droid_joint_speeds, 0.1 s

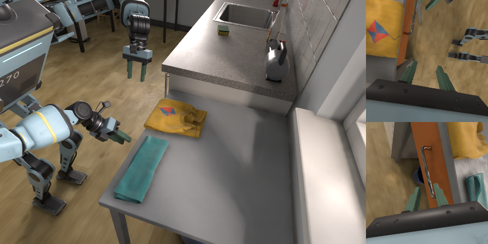R joints 114 30 -102 109 -143 55 2, 572 -36 762, 58 33 -74, 79 -1 62, 33. L joints 147 46 -112 103 -65 71 -39, 519 191 910, 0 -26 -97, -100 0 0, 49. Torso joints 315. Base. Camera 931 -570 1437, -17 72 -67, 95 30 8

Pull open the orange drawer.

[-0.07, -0.10, 0.00, -0.29, 0.02, -0.16, -0.11, 0.70, 0.00, 0.00, 0.00, 0.00, 0.00, 0.00, 0.01, 0.55, 0.000, 0.000, 0.000, 0.00]
